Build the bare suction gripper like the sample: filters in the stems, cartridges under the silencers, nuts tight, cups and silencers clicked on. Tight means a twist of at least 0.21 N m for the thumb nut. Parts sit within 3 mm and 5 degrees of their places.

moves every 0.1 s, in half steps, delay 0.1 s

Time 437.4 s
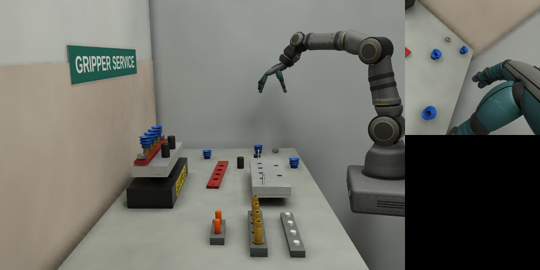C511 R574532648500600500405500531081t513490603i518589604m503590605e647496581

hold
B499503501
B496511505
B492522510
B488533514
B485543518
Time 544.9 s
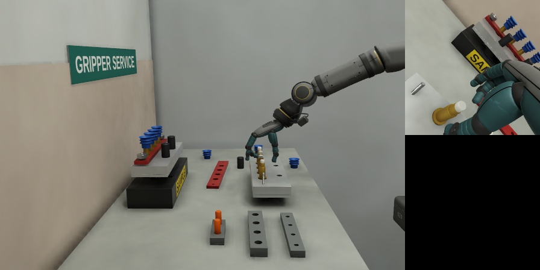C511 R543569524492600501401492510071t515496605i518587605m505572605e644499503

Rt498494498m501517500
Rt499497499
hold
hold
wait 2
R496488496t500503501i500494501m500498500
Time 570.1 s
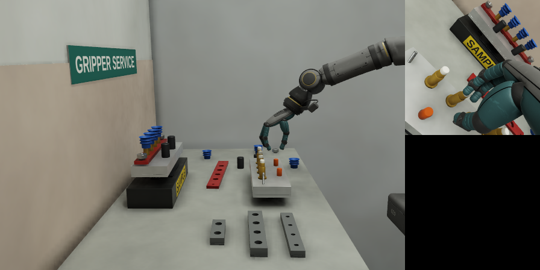C511 R553564540500600500400500509026t512520605i520558606m505558605e648496510

B523451499
B520456500
B515467500
B508482500
hold
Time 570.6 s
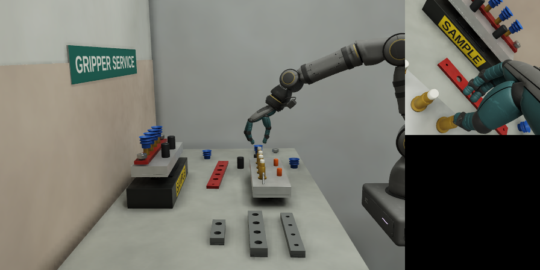C511 R546564561500600500400500509026t512520605i520558606m505558605e641496530

hold
hold
hold
hold
hold
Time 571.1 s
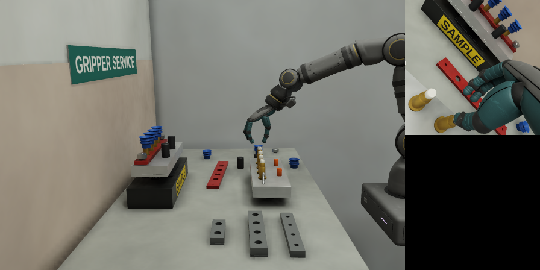C511 R546564560500600500400500509026t512520605i520558606m505558605e641496530

R494490506500502500500t500497500i500502500m500503500
R486484511t500492500i500508500m500508500
R469488525500504500500t500487500i500513500m500513500
R453502536t500485500i500515500m500514500
R438522548500504500500
R428536555
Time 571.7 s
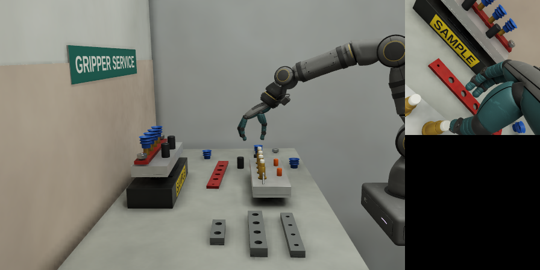C511 R540562565500600500401500511053t512507605i520573606m505572605e634498534

R424550559500504500500
R422556561
R426564557500504502500
R432566554502504502500
R444564544502504502500
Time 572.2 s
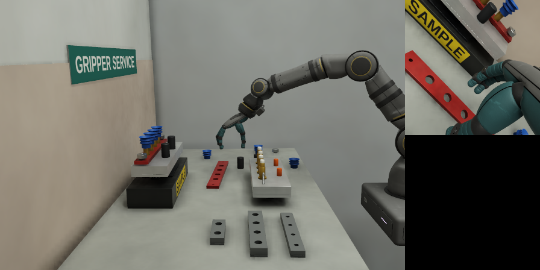C511 R523574578501600499401501514060t512503605i520576606m505575605e616511545

R457558534502504502500
R471550521500504502500
R481540513500504502500
R492524506
hold
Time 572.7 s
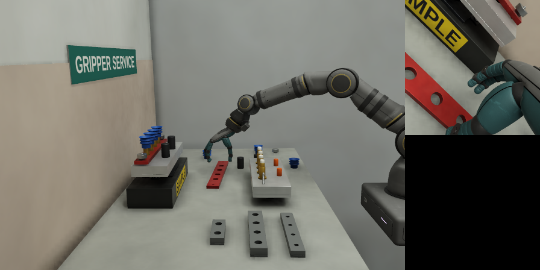C511 R515586585500600500401501517060t512503605i520576606m505575605e608520549

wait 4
R500498500
hold
hold
R498514500t500504500i500496500m500495500
R498528500
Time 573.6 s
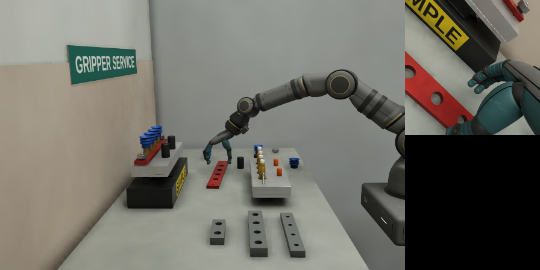C511 R515587585500600500401500517059t512503605i520575606m505574605e608520549

R498540500t500504500m500495500
R500542502t500504500i500496500m500495500
R500534502t500504500i500496500m500495500
R500524500t500504500i500496500m500495500
R500512500t500504500i500496500m500495500
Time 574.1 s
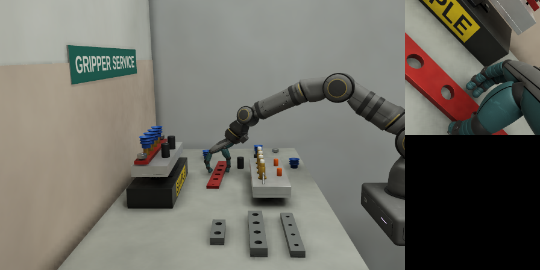C511 R514596585500600500401500517046t512509605i520569606m505566605e607523550

Rt500504500i500495500m500495500
Rt500504500i500495500m500495500
Rt500504500i500495500m501500500
Rt500501500i500494500
Ri500499500m500498500
Rt501508499i500496499m500494499
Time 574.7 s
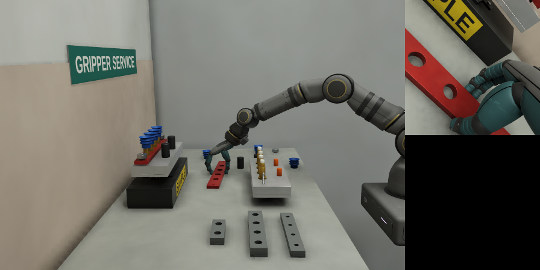C511 R514596585500600500401500517038t513513605i520563606m506563606e607523550

Rt501516497i499493498m499491497
Rt501520496i499490498m500490497
hold
Rt502520496i499489498m500490497
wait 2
R502484498
R504468494
R513448482
R523436469500498500500
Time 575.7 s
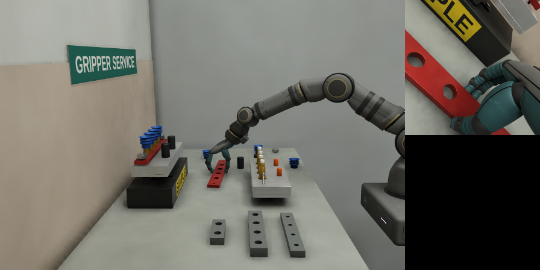C511 R515593584500600500401500517035t513514605i520561605m506562605e608520549

R538426453500496500500
R548422440
R555420428500496500500
R559422422
R563426418500496498500
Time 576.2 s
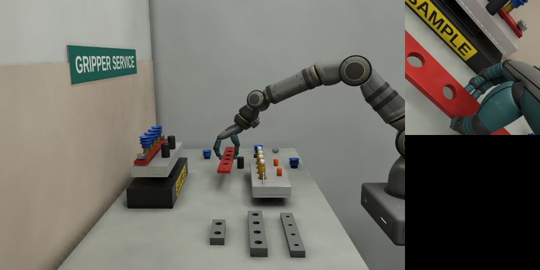C511 R524577572499600500401499515035t513514605i520561605m506561605e621505539

R565432416500496498500
R565438414498496498500
R565446416498496498500
R559462422
R551482432500496500500
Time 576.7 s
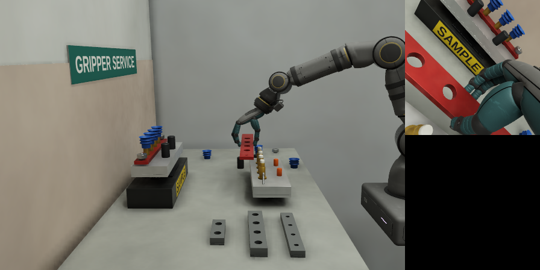C511 R539563552500600500401500512035t513514605i520561605m506561605e639496528

R536504451
R523518473500496498500
R508518488
R502508496
hold
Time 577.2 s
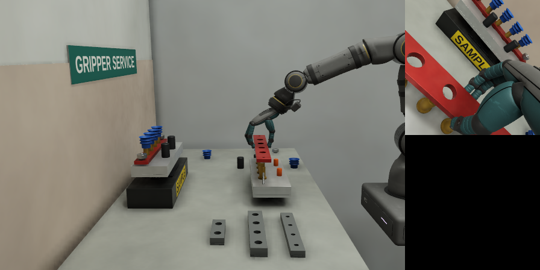C511 R545564544500600501400500510035t513514605i520561605m506561605e645495526

hold
hold
hold
R498502502498500502500
R496508504496498504500
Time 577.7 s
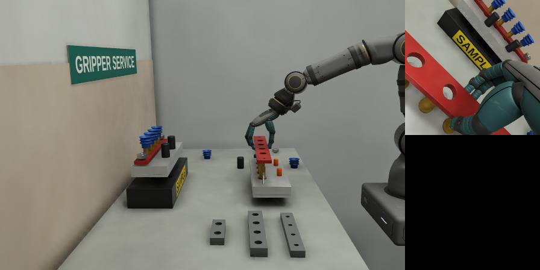C511 R546565544500600500400500510035t513514605i520561605m506561605e645495526

R496512504
R498510502
R500510500
R500510500
R500512502
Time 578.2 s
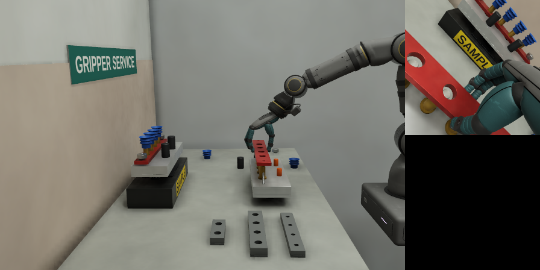C511 R545568544499600499400499509035t513514605i520561605m506561605e644495526

R500512502
R500512502
R500510500
R500510500
R500510500
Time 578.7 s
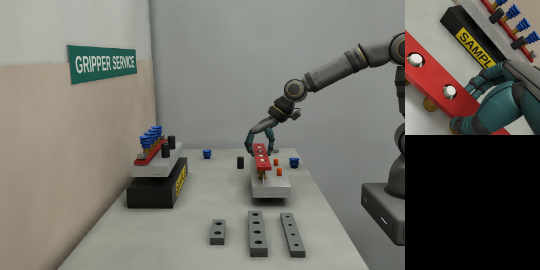C511 R545571544499600499400499509035t513514605i520561605m506561605e642495527

R500512502
R500512502
R500510502
R500510500t501521495i499490498
R500510500
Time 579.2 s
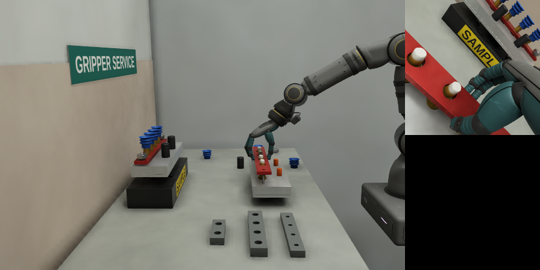C511 R545574544499600499400499509035t513514605i520561605m506561605e641495527

R500512500
R500512502
R500512502
R500510502
R500510500
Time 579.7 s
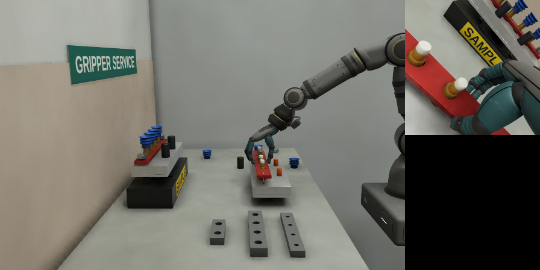C511 R545577544499600499400499509035t513514605i520561605m506562605e640496528

R500510500
R500512502
R500512502
R500510502
R500506500
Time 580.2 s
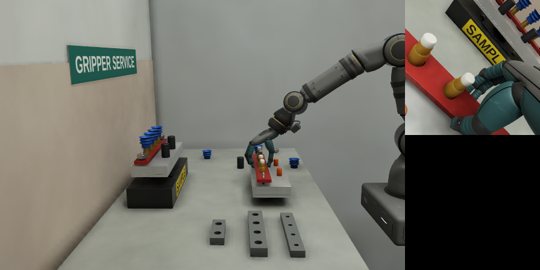C511 R545580544499600499400499509035t513514605i520562605m506562605e639496528

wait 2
Rt501515497i499492498m499493498
R500498502t500505500i500497500m500497500
Rt500499500i500501500m500501500
Rt500499500i500501500
R500498500t500499500i500502500m500502500
Rt500498500i500502500m500502500
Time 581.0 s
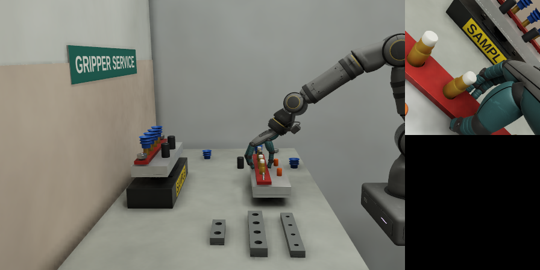C511 R545580544499600499400499509039t513512605i520564606m506564606e639496528

R500496500t500495500i500506500m500506500
R500492502t500494500i500507500m500507500
R500482502t500497500
R500472502i500502500
R500458500
R498446500
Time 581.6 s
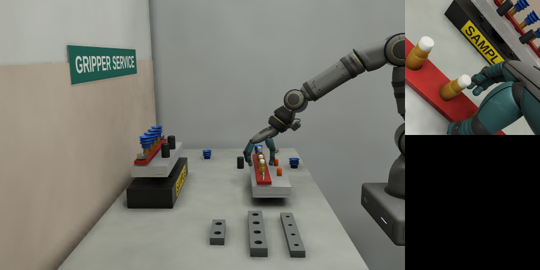C511 R545576544498600499400499509051t513507605i520571606m506571606e641495527

R498438500
R498440502
R500460502
hold
hold
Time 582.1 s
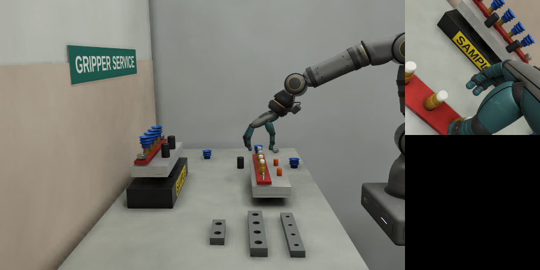C511 R545565544498600499400499509051t513508605i520571606m506571606e645495526

hold
hold
hold
hold
R498500502
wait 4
Rt500498500i499503500m499495498
Rt500493500i497509500m498484491
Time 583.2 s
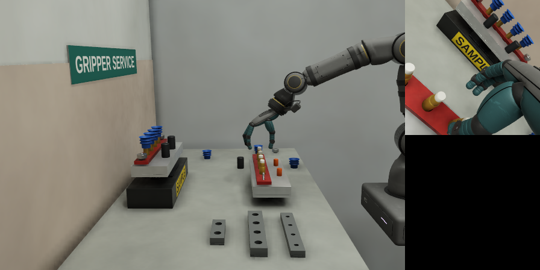C511 R545565544499600499400499509051t513507605i520571606m506570605e644495526

Rt500487500i495515500m499469473
Rt500484498i495515498m500472466
Ri495510498m501483468
hold
hold
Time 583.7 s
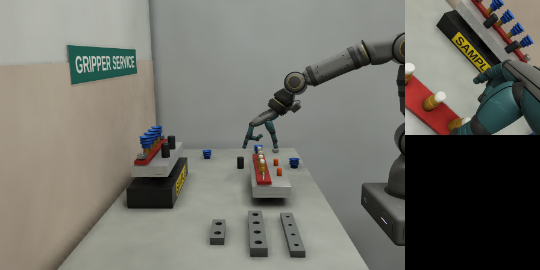C511 R545565544499600499400499509060t512491603i513589604m505537565e644495526

Rm500500497
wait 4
R504496512500506500500t500510502i500496502
R507492528500514500500t500516502i500490502
R514492549500518500500t500517501i500489501
R520498567500520500500t500512500i500488500
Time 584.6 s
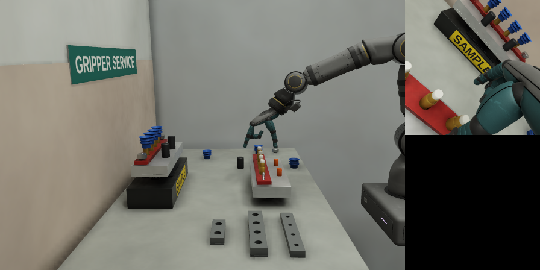C511 R546564547498600499401499514047t513500605i513582605m505537563e645495526

R525504587500520498500t500504500i500489500
R528508601500520498500t500503500i500495500
R532510611500518500500t500503500i500499500
R534514615500518500500t500508499i500496500m500500499
R534516617500520500500t500501500i500498500m501500500
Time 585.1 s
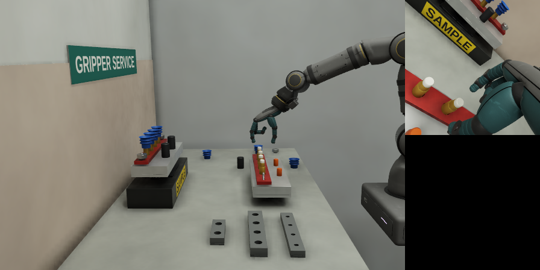C511 R552565568499600499404499529032t513510605i513572605m505537563e644495529

R534518619502520498500t500503500i500495500
R534518617502520500500t500497500i500499500
R534520617502518500500t500498500
R534520615500518500500m499500500
R534522615500518498500
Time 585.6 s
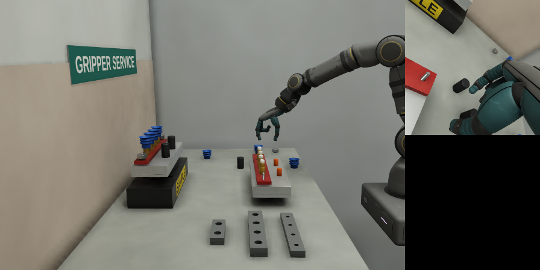C511 R560569595499600499410499543029t512511604i513568605m506537562e638497537

R534522617500520500500
R534524615502520500500
R534524615502520500500
R534526615502520500500
R534528615502520500500
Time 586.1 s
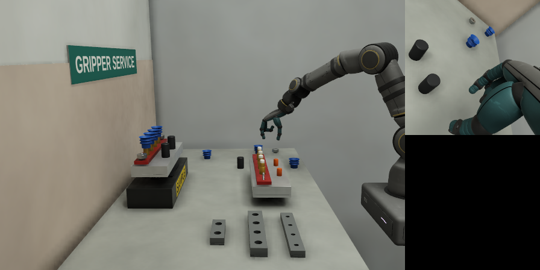C511 R568575622499600499417500556030t512510604i513568605m505537562e631504549

R534530613500520500500
R532532609500518500500
R530534605502518500500
R527534593502520500500
R523532577502520500500
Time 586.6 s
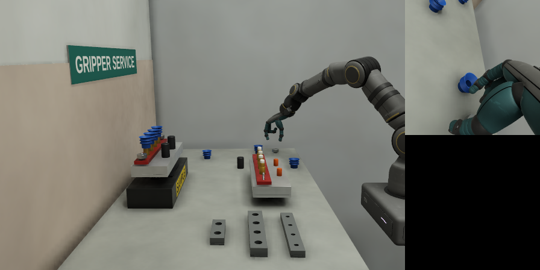C511 R576582648500600499427500568030t512510604i513568605m505537562e627516564

R516530557502520500500
R509528536502518500500
R503518518
hold
hold
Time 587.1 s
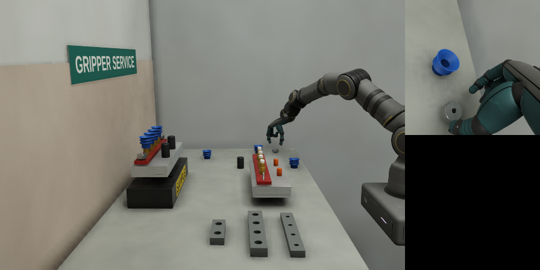C511 R579588658500600499436500577030t512510604i513568605m505537562e625522569

hold
hold
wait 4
R500512498500502500500t500505500i499495500
R502524498
R502532498t500505500i500495500
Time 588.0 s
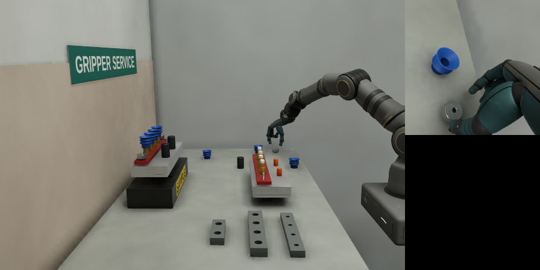C511 R579590658499600500437500577025t513513604i512565605m505537562e625522569

R502532498t500504500i500495500
R500526498t500504500i500494500
R498518500t500504500i500494500
R498510500t500504500i500494500
Rt500504500i500494500
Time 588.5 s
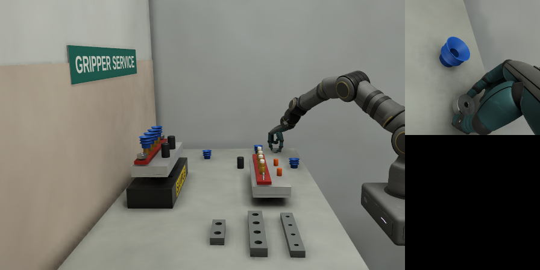C511 R579596658500600500437500578016t513519604i513558606m505537562e625524570

Rt500504500i500494500
Rt500504500i500499500
Rt500503499i501495498
Rt500507498i501491497m500500498
Rt501510497i502487496m500500497
R500496498t501511497i501489497
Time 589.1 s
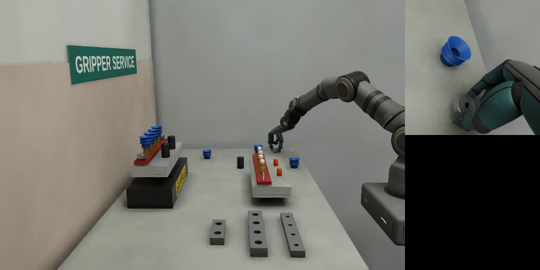C511 R579596658500600500437500578013t513520604i513554605m505537561e625524570

R498486494500496498500m500500497
R495474486500490498500
R487464468500482500500m500500497
R478458445500478500500
R469456421500476500500
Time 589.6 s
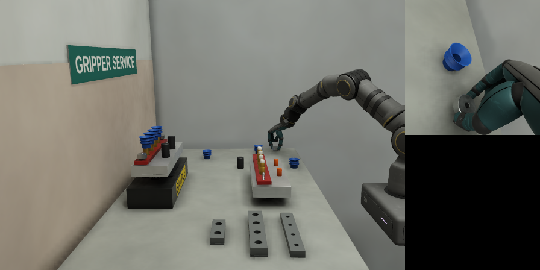C511 R578591654500600500431500573012t513521604i513554605m505537557e626519567

R461454405500474500500m500500498
R460454394500474500500
R458456390498474500500
R456458386498474500500m500500498
R456458386498474500500
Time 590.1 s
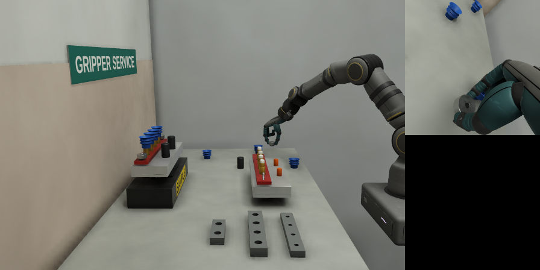C511 R569581631500600500418500557012t513521604i513554605m505537555e630507554

R456460386500474500500
R456462384500474500500m500501499
R454464384498474500500
R454466386498474498500
R456468388498474498500
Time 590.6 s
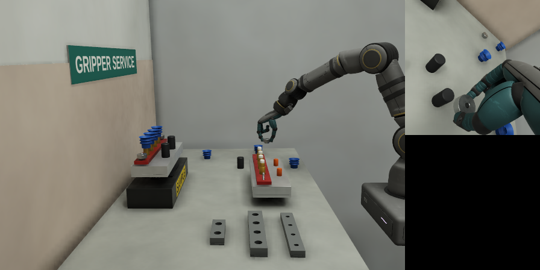C511 R559572605499600500408499539013t513521604i513554605m505538553e635500541

R458472390500474500500
R462478399498474500500
R467484413498474500500
R474494435498474500500
R482502455500476500500
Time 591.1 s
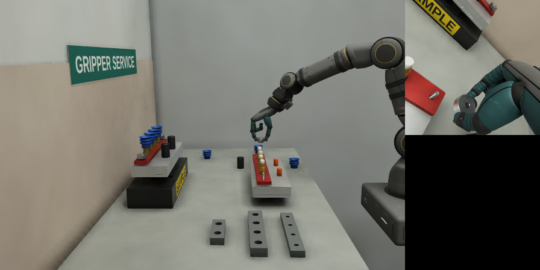C511 R550567582500600500402500519013t513521604i513554605m505538553e637497535

R489504476500482500500
R494502490
hold
hold
hold
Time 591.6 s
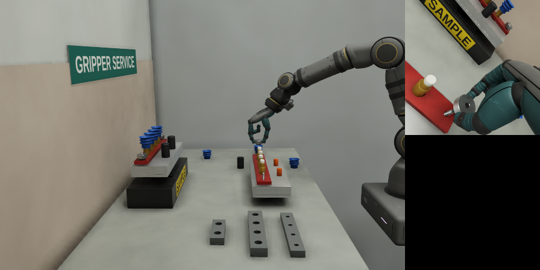C511 R548568577500600500400500510013t513521604i513554605m505538553e637498536

hold
hold
R500500502
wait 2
R500502502
R500506502
R500510502
R500512502
R500512500
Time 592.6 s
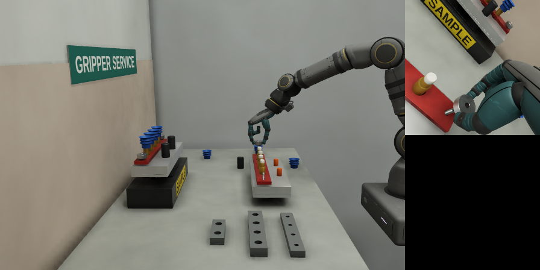C511 R549569578500600500400500510013t513521604i513554605m505538553e636498536

R500510500
R500510500
R500510502
R500512500
R500512500
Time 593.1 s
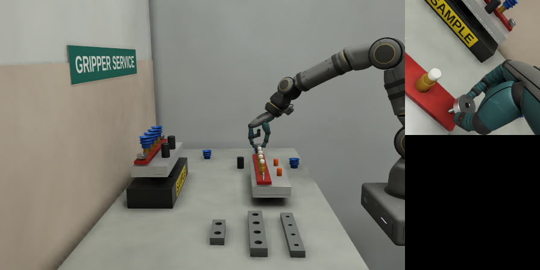C511 R549572578500600500400500510013t513521604i513554605m505538553e636498537

R500512500
R500512502
R500512502
R500512500
R500512500
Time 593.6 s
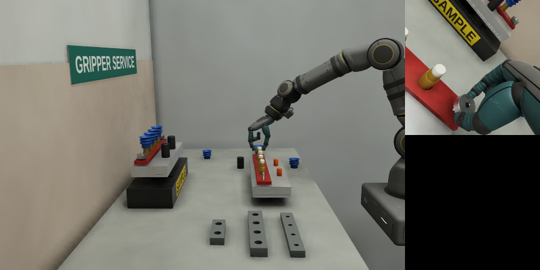C511 R549575578500600500400500510013t513521604i513554605m505538553e635498537

R500512500
R500508500
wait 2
Rt500507499i501491498
R500498502t500502500i500497500
Rt500499500i500501500
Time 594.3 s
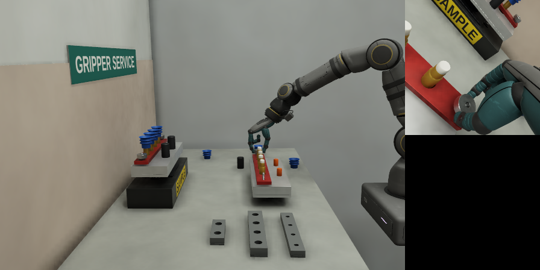C511 R548576577500600500400500510013t513521604i512555606m505538553e634499538

Rt500499500i500501500
Rt500498500i500502500
Rt500498500i500502500
R500500500t500494500i500507500m500500501
Rt500495500m500499505
Rt500497500m500498506
Rm500499506
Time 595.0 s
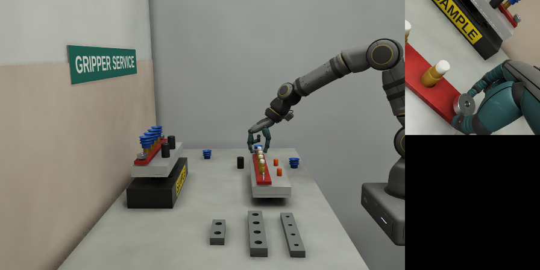C511 R549576578500600500400500510023t513515604i512563606m505537556e634499538

R502500500m500500505
R514500499
R524500499
R524500505
R518500513m500500501
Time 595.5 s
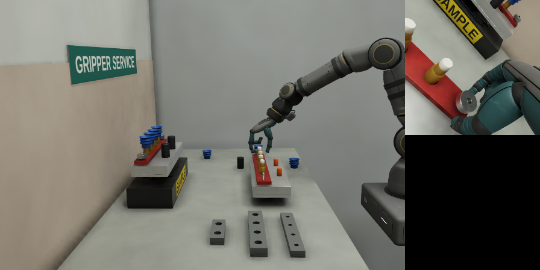C511 R551576577500600500400500510025t513515604i512567606m505536562e637498537

R515500517
R515500517i501493499
R518500513i501492499
R520502507i501490499
R520500501i501490499
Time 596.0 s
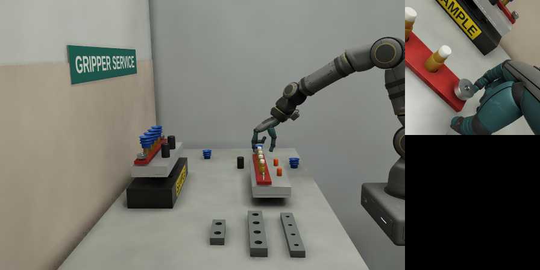C511 R554576580500600500400500510025t513515604i512569605m505536562e638498537

R518500495i501490499
R516500487i502492499
R513500482
R509500478
R503500478i501499500
